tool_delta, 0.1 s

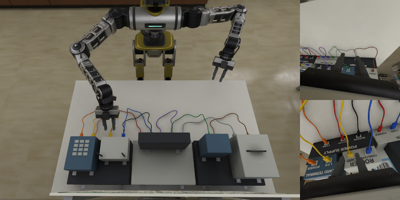R -222 902 281, 1 80 -60, 100 0 1, 33. L 387 887 573, -20 80 -56, 94 -1 -35, 33. Base. Camera 1864, -1 90 44, 100 1 0

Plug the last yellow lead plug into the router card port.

R538488457496500495500 L500500500 B500500500
